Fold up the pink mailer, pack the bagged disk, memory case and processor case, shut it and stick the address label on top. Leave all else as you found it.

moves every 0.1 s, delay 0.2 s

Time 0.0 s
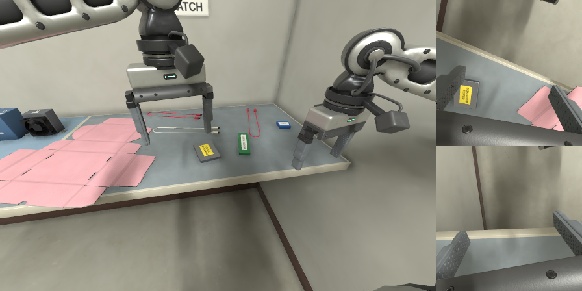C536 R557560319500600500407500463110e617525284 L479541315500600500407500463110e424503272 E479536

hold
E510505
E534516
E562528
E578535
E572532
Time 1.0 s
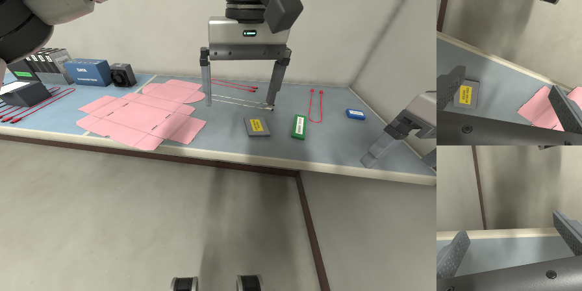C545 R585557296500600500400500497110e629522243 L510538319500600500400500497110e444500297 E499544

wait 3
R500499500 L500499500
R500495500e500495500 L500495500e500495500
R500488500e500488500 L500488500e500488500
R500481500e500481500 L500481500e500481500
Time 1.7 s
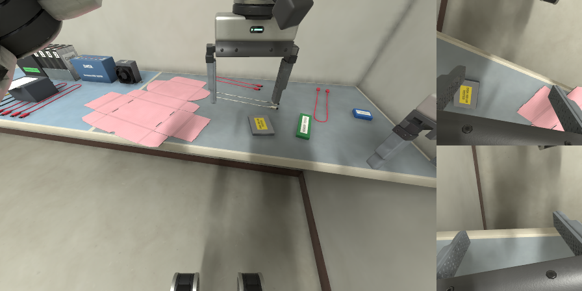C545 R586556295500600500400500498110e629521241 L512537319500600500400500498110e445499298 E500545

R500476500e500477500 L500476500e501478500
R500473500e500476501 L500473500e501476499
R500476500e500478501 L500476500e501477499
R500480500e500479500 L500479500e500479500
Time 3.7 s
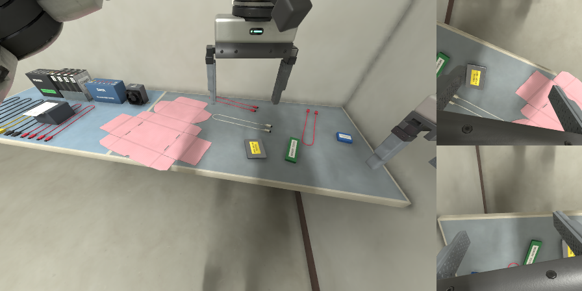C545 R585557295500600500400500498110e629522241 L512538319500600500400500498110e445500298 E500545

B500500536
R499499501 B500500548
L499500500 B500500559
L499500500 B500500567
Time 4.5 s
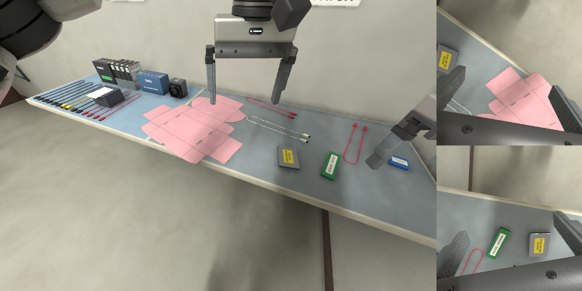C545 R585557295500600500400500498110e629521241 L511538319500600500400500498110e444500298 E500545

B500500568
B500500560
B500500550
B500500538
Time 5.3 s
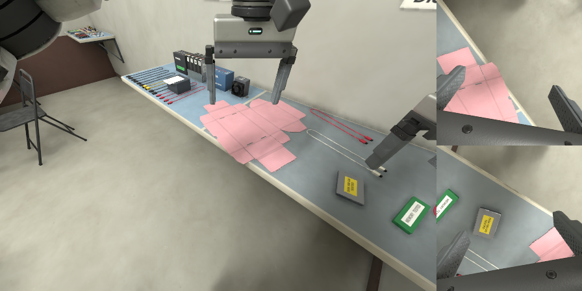C545 R585557295500600500400500498110e629521241 L511538319500600500400500498110e444500298 E500545

hold
hold
hold
B506500507
B517500521
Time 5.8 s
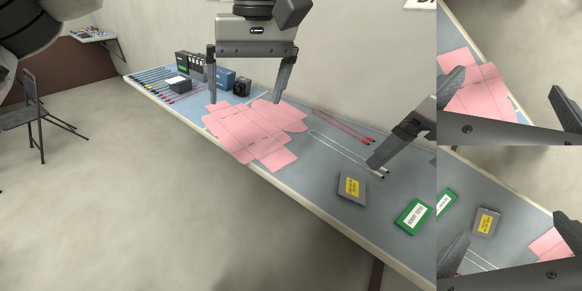C545 R585557295500600500400500498110e629522241 L512538319500600500400500498110e445500298 E500545

B531501537
R499501504 B543502551
L498501502 B552503562
B557503569
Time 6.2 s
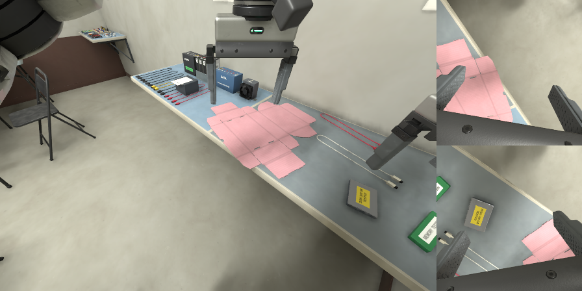C545 R585557295500600500400500498110e629522242 L512538319500600500400500498110e444500299 E500545

R499500501 B559504571
B558504570
B554504566
B547503557
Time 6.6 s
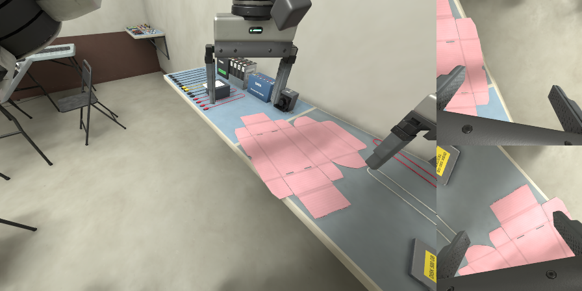C545 R585557295500600500400500498110e629521241 L511538319500600500400500498110e444500298 E500545

B537502545
B524501530
R501499497 L501499498 B511500514
R501499496 L502499498 B508500497
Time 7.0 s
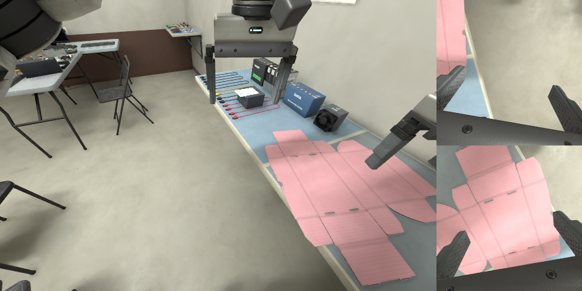C545 R585557295500600499400500498110e629521242 L511538319500600500400500498110e444500298 E500545

B517499482
B533499469
L500502504 B548498458
R501501502 B557498450
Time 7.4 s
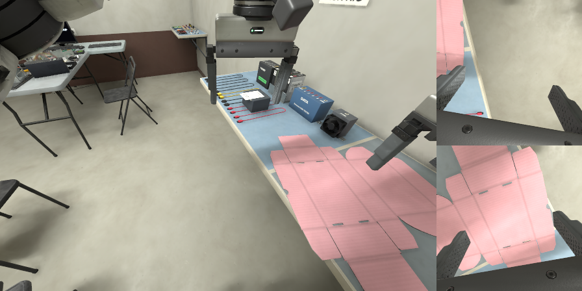C545 R586557295500600500400500498110e629522242 L512538319500600500400500498110e445500300 E500545

B560497447
L502500500 B558497449
B551498454
L500500499 B540499464
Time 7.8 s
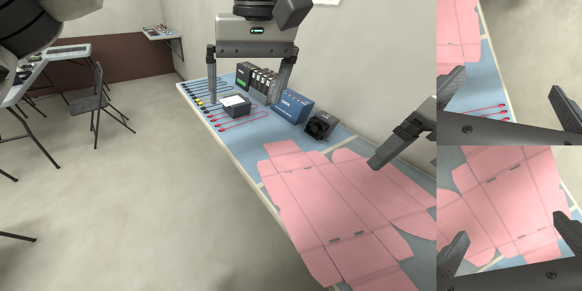C545 R586557294500600500400500498110e630522241 L512538319500600500400500498110e445500298 E500545

B526499476
R499499498 B511499489
R499500499 L499499498 B501500493
B498500486
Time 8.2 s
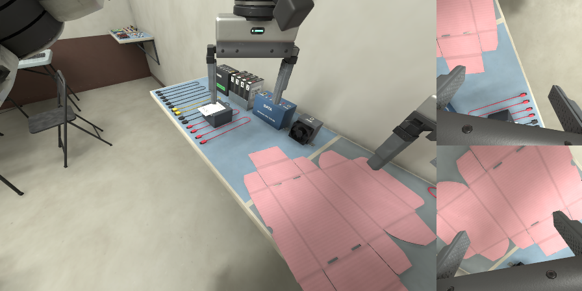C545 R586557294500600500400500498110e629522240 L512538319500600500400500498110e445500298 E500545

B499500474
L502500501 B500500462
R502500500 B500500452
B500500443
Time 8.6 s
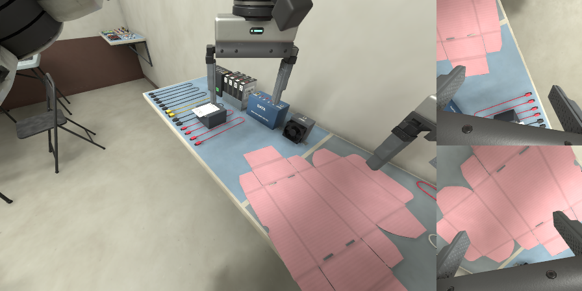C545 R586557294500600500400500498110e630522239 L512538319500600500400500498110e446500299 E500545

B500500436
B501500430
B501500425
R500500499 L501500500 B500500421
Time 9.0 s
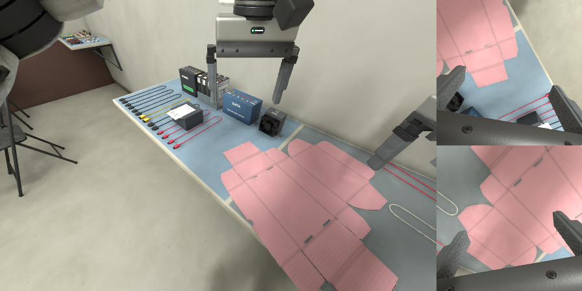C545 R586557294500600500400500498110e629522241 L512538319500600500400500498110e445500298 E500545

B500500420
B500500420
B500500421
B500500424
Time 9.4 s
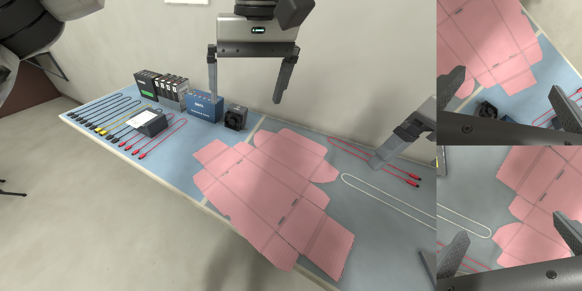C545 R586557294500600500400500498110e629522241 L512538319500600500400500498110e445500298 E500545

B500500430
B500500436
L499500500 B500500443
B500500452
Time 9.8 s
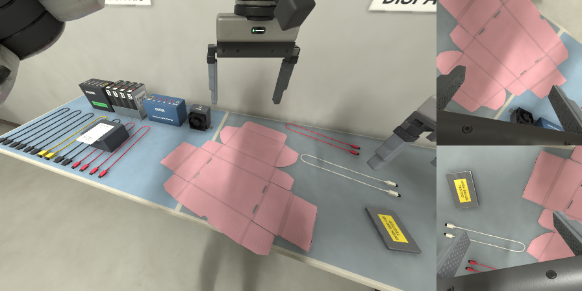C545 R586557294500600500400500498110e630522238 L512538319500600500400500498110e447500300 E500545

R500500501 B500500462
R499500501 B500500473
L499500501 B500500484
R499500501 L498500501
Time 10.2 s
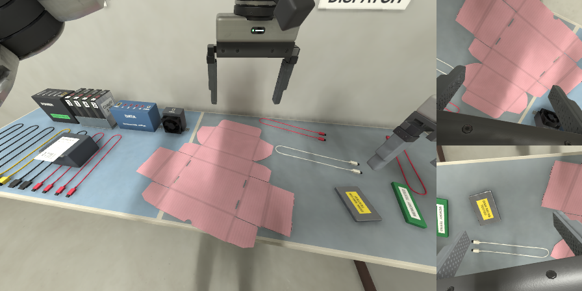C545 R586557294500600500400500498110e629522241 L512538319500600500400500498110e445500298 E500545

hold
hold
hold
hold
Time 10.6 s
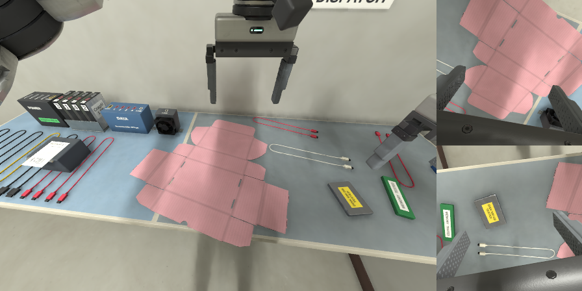C545 R586557295500600500400500498110e629522241 L512538319500600500400500498110e445500298 E500545

hold
L500501502501500500500
L501502506503499499500
L502504512505497498500
L502506518507496498500
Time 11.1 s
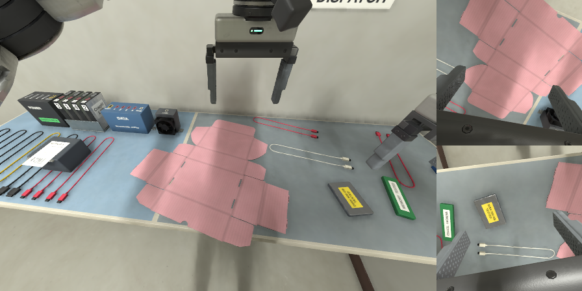C545 R586557295500600500400500498110e629522241 L512538319500600501400500498110e445500298 E500545

L502507523509496497500
L503508529512496497500
L503508534515495496500
L503508539517495495500
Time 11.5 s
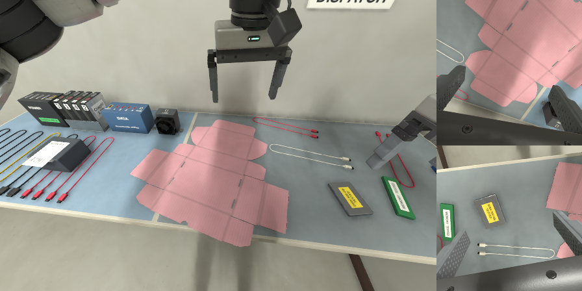C545 R586557295500600500400500498110e629522241 L513541328503599513400504493110e444501299 E500545

L502506543519496495500
L501504546521497495500
L501501549523498495500
L501498549524500495500
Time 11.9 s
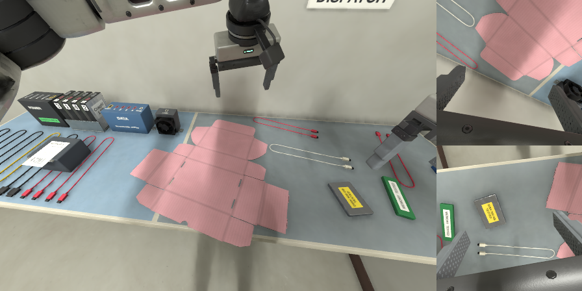C545 R586557295500600500400500498110e629522241 L513544345508592538401513489110e442503300 E500545

L502495548526503495500
L503492546527506496500
L505490542527508497500
L508489535527511498500
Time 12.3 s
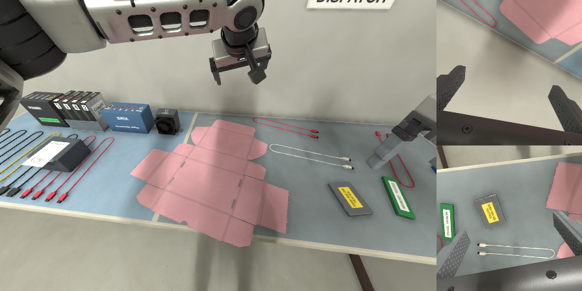C545 R586557295500600500400500498110e629522241 L514543365514572567403522497110e440506301 E500545

L511488528527515500500e490508501
L513489520527519504500e491506501
L516490512527523508500e491506501
L518493504526526512500e489506500
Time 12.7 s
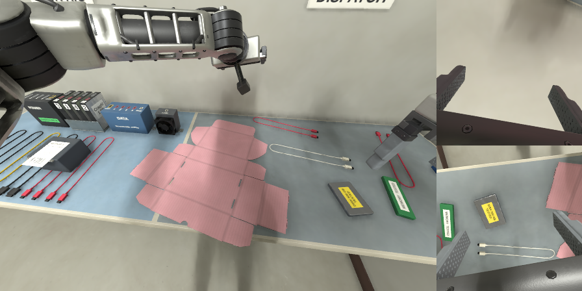C545 R586557295500600500400500498110e629522241 L517538380529542586405519523110e437510302 E500545

L518497496527528517500e489506500
L517503489528530523500e488505499
L513509483529532530500e488501498
L506516480530533535500e487498497
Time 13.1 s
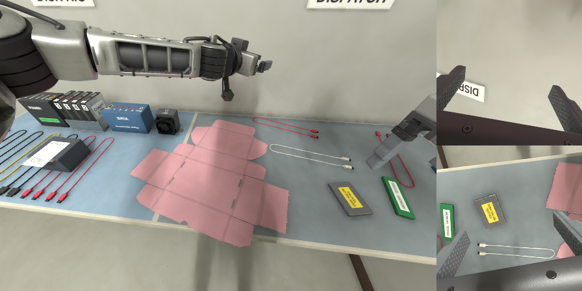C545 R586557295500600500400500498110e629522241 L525536380556518581421483559110e432512302 E500545

L497522479531533538500
L488530479531532540500
L479535482530531541500
L469539485527530541500
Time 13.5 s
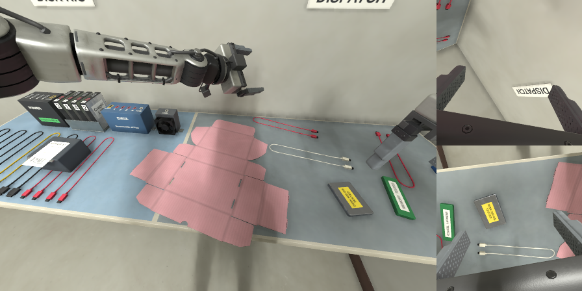C545 R586557295500600500400500498110e629522241 L526544372579525556478426564110e427512300 E500545

L461540488524529541500e490493495
L453539491521527540500e489495495
L447537494517526538500
L444533496513524535500
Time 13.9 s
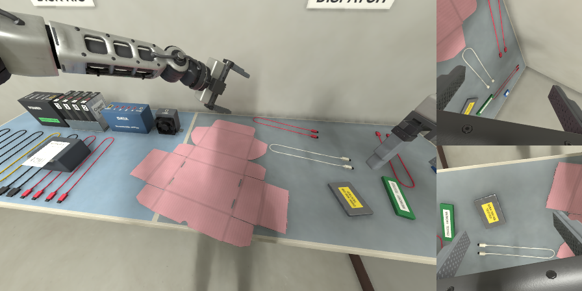C545 R586557295500600500400500498110e629522241 L512560366574556536550417525110e422509298 E500545

L443528497510521533500
L443523498508519531500e492495495
L446517499505517528500e493497496
L451513499503514524500e495497497
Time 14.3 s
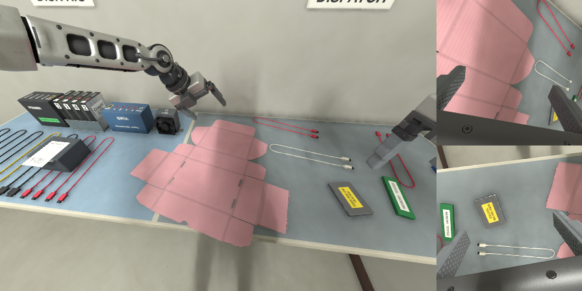C545 R586557295500600500400500498110e629522241 L488573364549583528587452489110e418506296 E500545

L457509499502511520500e496496497
L464506499501509517500e496499498
L472504499500507513500e498499499
L481503499499505509500e499499499
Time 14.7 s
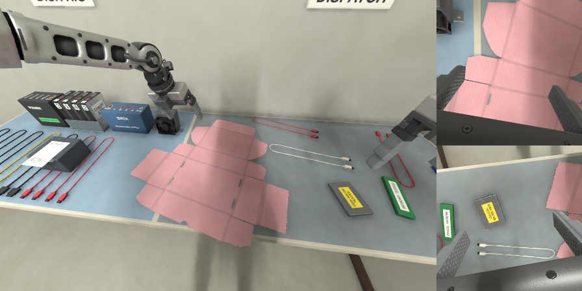C545 R586557295500600500400500498110e629522241 L468579363524594524594484469110e415505294 E500545

L489501500500502505500
hold
L499500500
hold
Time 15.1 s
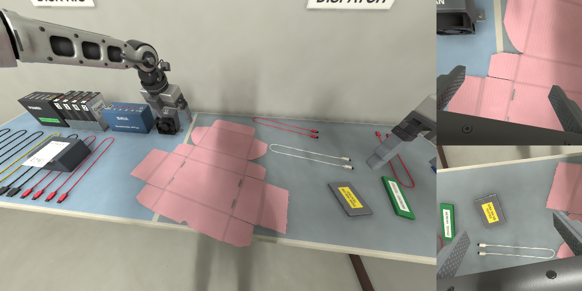C545 R586557295500600500400500498110e629522241 L460580363514596523593495463110e414505293 E500545

hold
R489508508500502500500 L501505500500500500497
R478516517500505501495 L501510500500500500492e499509503
R470521524500506501500e491479530 L500514500
R466523527501507501500e488482537 L499515500499500500496
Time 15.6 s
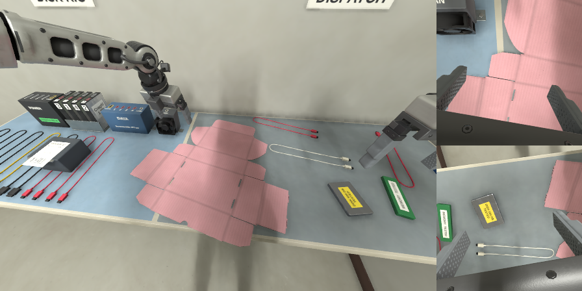C545 R581560298500600500400500502105e628517245 L461582363514596523593495463102e414506294 E500545

R464525527501507501500 L500515500e499513504
R465525527501507501495 L500516501500500500496e499512503
R465525528501507501500 L499516500
R464524528501508502497 L501515500
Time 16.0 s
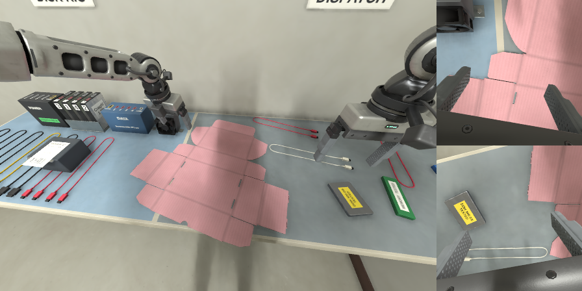C545 R568569307499600500401499510100e623511257 L460587363514597522593495463094e414510295 E500545

R464524528501508502500 L501516500
R465525528501507502497 L500516500500500500496
R465525528501507501500e468500537 L499516500
R465525528501507501500e466503535 L500515500
